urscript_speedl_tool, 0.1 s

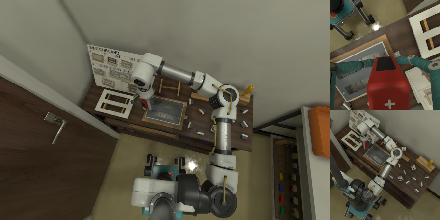R -108 771 337, -5 100 1, -36 -3 93, 38, tips 0 -28 198, 27 11 198, -15 12 197. Base. Camera 954, 0 93 36, 100 0 0

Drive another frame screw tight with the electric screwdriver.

speedl(in_tool([0.000, 0.000, 0.000, 0.00, 0.00, 0.00]), a=5)
rq_move(221)
set_thumb([0.000, 0.000, 0.000])
set_index([0.000, 0.000, 0.000])
set_middle([0.000, 0.000, 0.000])
set_base([0.000, 0.000, 0.00])
